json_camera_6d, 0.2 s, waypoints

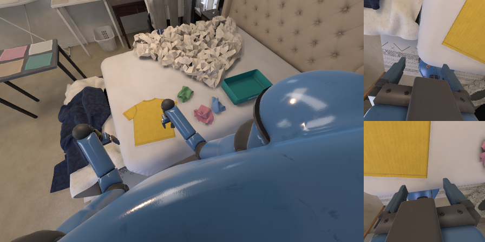R -78 18 878, 0 48 88, 90 -39 21, 94. L -446 154 747, 0 47 88, 90 -39 21, 94. Base. Camera 941, 0 -48 -88
{"right": {"position": [-0.078, 0.018, 0.878], "rotation": [-0.443, -0.789, 0.427, 0.897, -0.389, 0.210], "gripper": 0.094}, "left": {"position": [-0.446, 0.154, 0.747], "rotation": [-0.444, -0.792, 0.420, 0.896, -0.392, 0.208], "gripper": 0.094}, "base": [0.000, 0.000, 0.000]}

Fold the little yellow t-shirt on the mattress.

{"right": {"position": [-0.077, 0.026, 0.881], "rotation": [-0.403, -0.805, 0.435, 0.915, -0.355, 0.191], "gripper": 0.084}, "left": {"position": [-0.432, 0.146, 0.765], "rotation": [-0.404, -0.819, 0.407, 0.915, -0.356, 0.192], "gripper": 0.084}, "base": [0.000, 0.000, 0.000]}
